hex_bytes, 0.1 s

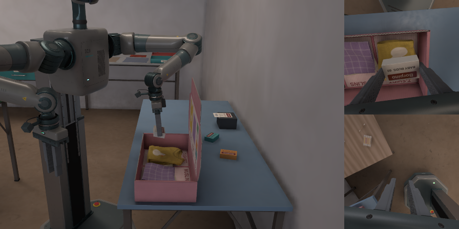R -394 561 932, 0 100 0, -84 0 55, 30. L -48 602 1410, 11 99 2, -9 -1 100, 84. Base. Camera 752, 1 34 94, 100 -3 0

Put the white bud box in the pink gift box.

800800800800800800C3E81D6FA80881F7D97FA5C3800800800
